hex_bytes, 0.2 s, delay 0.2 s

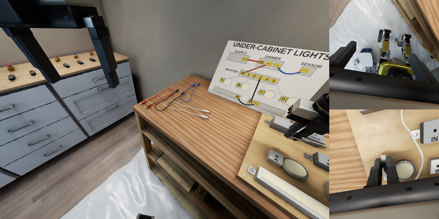R 422 301 217, 10 99 13, 75 1 -66, 11. L -149 86 186, 0 100 0, 99 0 -15, 110. Base. Head 8 41. Camera 400, 0 66 75, 100 0 0

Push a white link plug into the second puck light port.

7D092F7C68186A3B25FF8800800800800800800000800800800800800
